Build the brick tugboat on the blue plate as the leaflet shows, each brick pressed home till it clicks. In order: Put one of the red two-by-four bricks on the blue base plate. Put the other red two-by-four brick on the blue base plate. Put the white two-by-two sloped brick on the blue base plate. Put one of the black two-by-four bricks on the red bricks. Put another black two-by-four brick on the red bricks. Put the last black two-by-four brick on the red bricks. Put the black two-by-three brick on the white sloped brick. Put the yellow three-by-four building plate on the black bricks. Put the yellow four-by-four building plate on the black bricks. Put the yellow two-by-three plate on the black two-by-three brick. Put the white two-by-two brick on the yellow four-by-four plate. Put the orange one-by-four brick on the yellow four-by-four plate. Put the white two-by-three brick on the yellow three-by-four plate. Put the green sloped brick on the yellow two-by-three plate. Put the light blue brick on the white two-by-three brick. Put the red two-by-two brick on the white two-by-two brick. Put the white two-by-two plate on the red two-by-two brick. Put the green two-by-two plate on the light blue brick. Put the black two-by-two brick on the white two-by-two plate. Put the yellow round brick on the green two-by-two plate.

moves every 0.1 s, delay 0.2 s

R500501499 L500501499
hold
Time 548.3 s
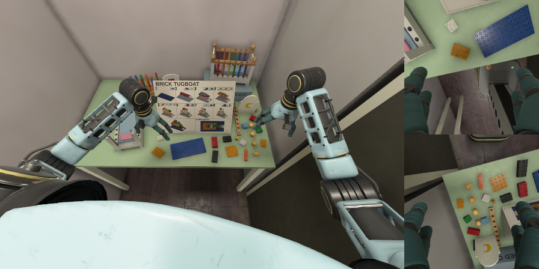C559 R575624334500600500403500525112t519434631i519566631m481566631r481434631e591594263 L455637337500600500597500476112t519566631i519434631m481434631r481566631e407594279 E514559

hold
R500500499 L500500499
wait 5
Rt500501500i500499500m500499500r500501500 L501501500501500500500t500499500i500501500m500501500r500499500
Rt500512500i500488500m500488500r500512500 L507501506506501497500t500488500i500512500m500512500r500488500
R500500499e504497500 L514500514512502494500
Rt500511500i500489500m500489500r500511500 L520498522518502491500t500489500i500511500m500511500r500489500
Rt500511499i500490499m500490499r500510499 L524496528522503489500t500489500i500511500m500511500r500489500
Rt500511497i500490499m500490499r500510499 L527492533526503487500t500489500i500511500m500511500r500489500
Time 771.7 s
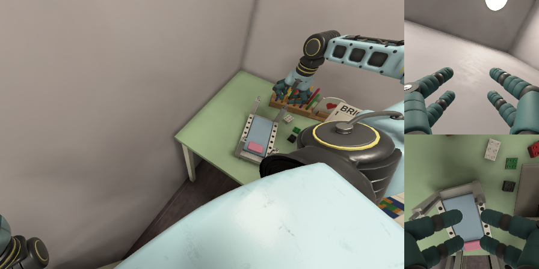C557 R595613366499600499576500435019t519483609i519518609m481517609r481483609e614537295 L427539252515405527581527552046t519531631i519468631m481469631r481531631e462610178 E466557

R527577510501510498500
R515581506
R507576503501503499500
R502562501
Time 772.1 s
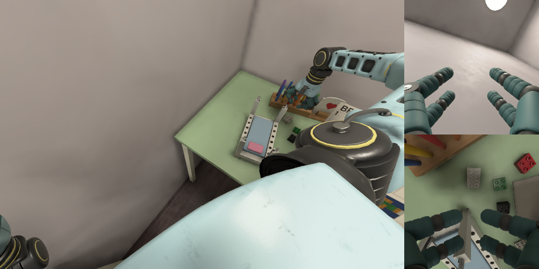C557 R612630372499600500561500421019t519483609i519518609m481517609r481483609e611542303 L427539252515405527581527552046t519531631i519468631m481469631r481531631e462610178 E466557

R499547499
R498529499
hold
hold
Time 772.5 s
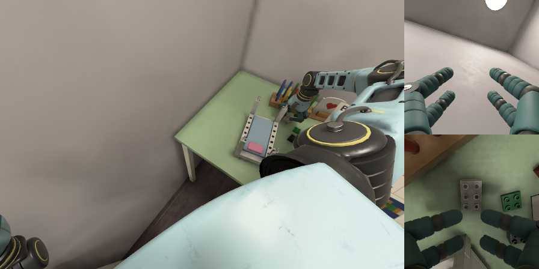C557 R615651373499600500558500419019t519483609i519518609m481517609r481483609e605551311 L427539252515405527581527552046t519531631i519468631m481469631r481531631e462610177 E466557

hold
hold
hold
hold
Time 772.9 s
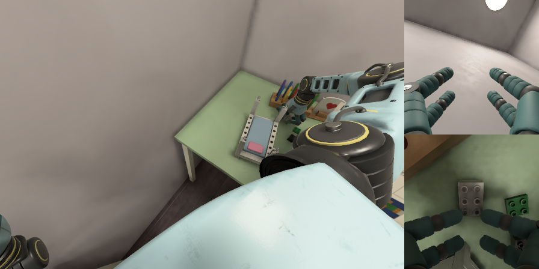C557 R614655373500600500559500419019t519483609i519518609m481517609r481483609e604553312 L427539252515405527581527552046t519531631i519468631m481469631r481531631e462610178 E466557

R498501499
hold
hold
R499500500
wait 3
R500505499
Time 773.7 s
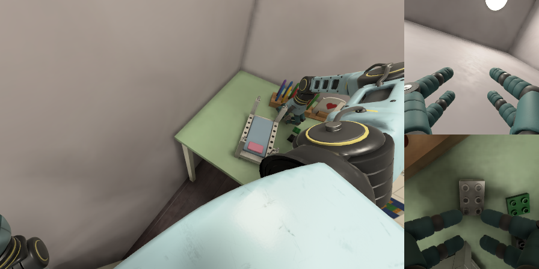C557 R614655373500600500559500419019t519483609i519518609m481517609r481483609e604553312 L427539252515405527581527552046t519531631i519468631m481469631r481531631e462610178 E466557

R501509500499500500500
R501511500
R500510500
R500507499
R500506499
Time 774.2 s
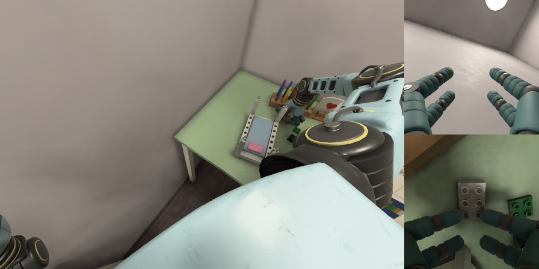C557 R614657373500600500559500419019t519483609i519518609m481517609r481483609e603555314 L427539252515405527581527552046t519531631i519468631m481469631r481531631e462610177 E466557

hold
hold
hold
Rt500505500i500495500m500495500r500505500
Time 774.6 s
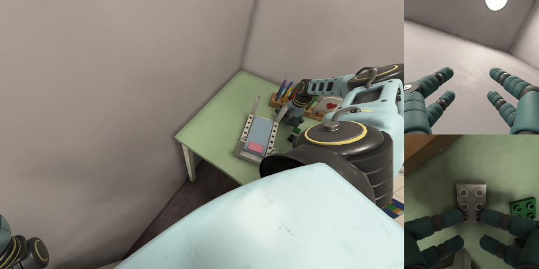C557 R614659373500600499559500419019t519483609i519518609m481517609r481483609e602556314 L427539252515405527581527552046t519531631i519468631m481469631r481531631e462610178 E466557

Rt500504498i500494497m500495497r500505497
Rt500504500i500496500m500496500r500504500
Rt500505497i500493496m500493496r500507496
Rt500508495i500488492m500489493r500510494
Rt500508493i500487490r500510493
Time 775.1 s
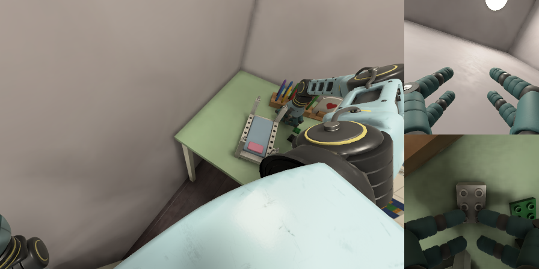C557 R614659373500600499559500419013t519486609i519514609m481513608r481487607e602556314 L427539252515405527581527552046t519531631i519468631m481469631r481531631e462610178 E466557

Rt500508495i500488492m500494497r500506497
R499498499t500507496i500490494m500499501r500501501
R499495499t500505497i500491495m500501502r500499502
R499489500t500504498i500493496m500502502r500498502
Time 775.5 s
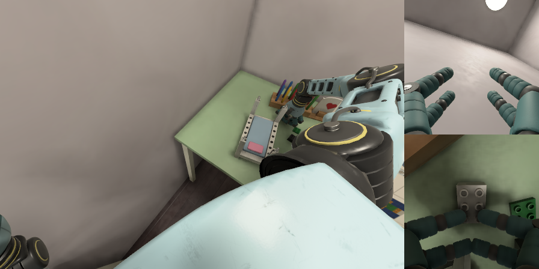C557 R614659373500600500559500419012t519486609i519514609m481506604r481494603e602556314 L427539252515405527581527552046t519531631i519468631m481469631r481531631e462610178 E466557

R500484500t500503499i500494497m500503502r500497502
R499482499t500502499i500495497m500503502r500497502
R500483499t500502499i500496497m500503501r500497501
Ri500497498m500503501r500497501
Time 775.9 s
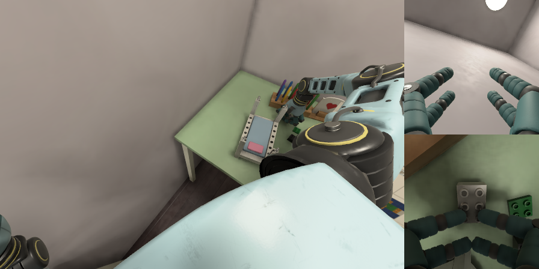C557 R614656373500600500559500419012t519486609i519514610m481508606r481492606e603554313 L427539252515405527581527552046t519531631i519469631m481469631r481531631e462610178 E466557

R500495499
Ri500496498
Rt500503499i500495497m500499500r500501500
Rt500503498i500494496m500498499r500502499
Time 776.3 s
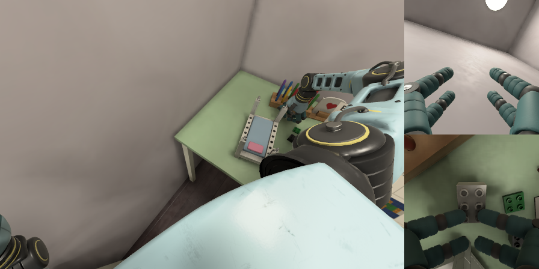C557 R614651373500600500559500419012t519486609i519514610m481511608r481489608e605552312 L427539252515405527581527552046t519531631i519468631m481469631r481531631e462610178 E466557

Rt500504498m500497499
R499492500m500499499
R499478499t500503498i500495497
R497457498500497500500m500501500r500499500
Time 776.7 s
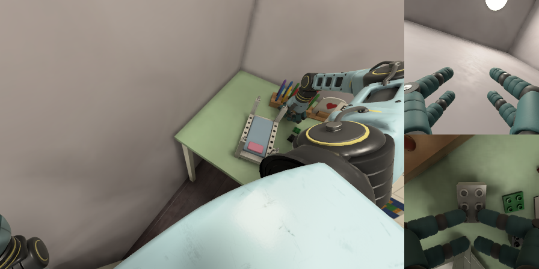C557 R614651373500600500559500419012t519486609i519514609m481510607r481490607e605552312 L427539252515405527581527552046t519531631i519469631m481469631r481531631e462610178 E466557

R493436496500494500500t500502499i500496498m500502501r500499501
R487423494500489500500e520474467
R482417491500484500500r500499501e518475465
R473425487500475500500
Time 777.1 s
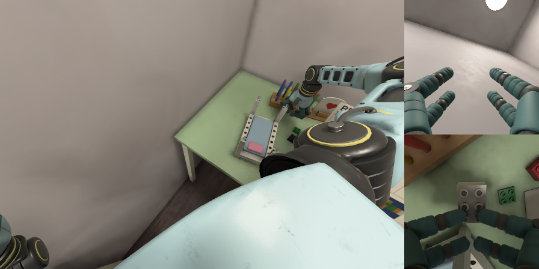C557 R613640372500600500561500420012t519486609i519514610m481510607r481490607e609546307 L427539252515405527581527552046t519531631i519468631m481469631r481531631e462610177 E466557

R462440481500464500500
R450459476499453500500
R441477472499445500500
R436491470499441500500i500496497
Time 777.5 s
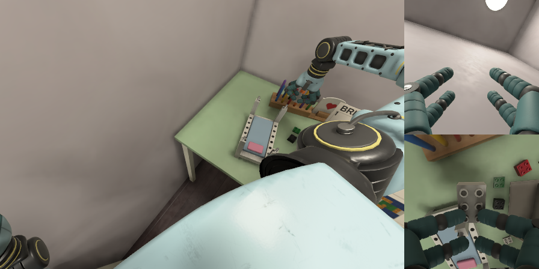C557 R606615369500600501578500438012t519486610i519514610m481511607r481489608e614538296 L427540252515405527581527552046t519531631i519469631m481469631r481531631e462610178 E466557

R434501469499439500500
R434506468498438501500
R434509468498438501500e498506508
R435509469498440501500e496511514
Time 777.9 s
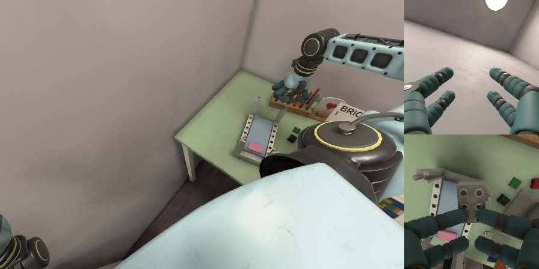C557 R586609360501600501600499496012t519486610i519514609m481511607r481489608e615536292 L427540252515405527581527552046t519531631i519469631m481469631r481531631e463610178 E466557

R438509471499443501500
R445511474499449501500
R454516478499457501500
R466521484499469501500
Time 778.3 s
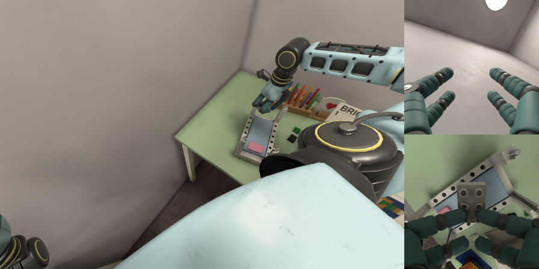C557 R565612350501600500581499559012t519486610i519514609m481511607r481489608e614538295 L427539252515405527581527552046t519531631i519469631m481469631r481531631e462610178 E466557

R479526489500481501500
R490524494500490501500
R496516497
hold
